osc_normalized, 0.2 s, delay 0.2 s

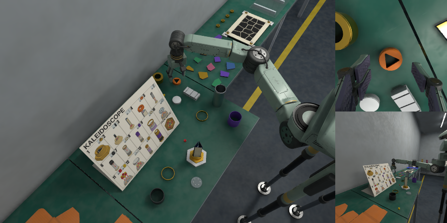R 858 -67 56, 0 0 -100, -50 -87 0, 67. Base. Camera 346 628 1088, 34 -40 -85, -79 -61 -3

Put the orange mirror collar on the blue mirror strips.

[0.001, 0.007, -0.057, 0.000, 0.000, 0.000, -0.11, 0.000, 0.000, 0.000]
